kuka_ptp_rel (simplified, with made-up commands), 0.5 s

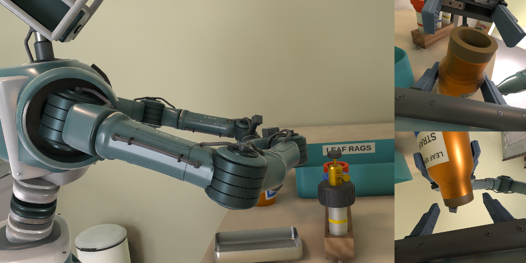R joints 65 42 -80 90 -23 37 -90, 507 -13 980, 10 98 -14, -100 10 0, 83. L joints 67 26 -83 64 -34 64 -93, 507 -8 900, -24 -91 -35, -97 25 1, 72. Torso joints 376. Base. Camera 15 -1061 1280, 29 93 -21, 94 -32 -11

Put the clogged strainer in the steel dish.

R: PTP_REL {A1 -1.10, A2 -1.29, A3 0.34, A4 -0.96, A5 -0.05, A6 -0.21, A7 -1.07}
R: GRIP(43.4)
L: GRIP(62.4)
